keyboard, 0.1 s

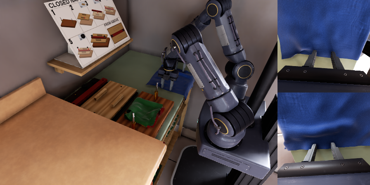R 303 664 1146, 2 100 4, -88 0 47, 43. L 181 665 920, 0 100 0, 90 0 -44, 43. Base. Camera 680, 1 61 79, 100 -1 0

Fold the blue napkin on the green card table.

R> f1 L> f1
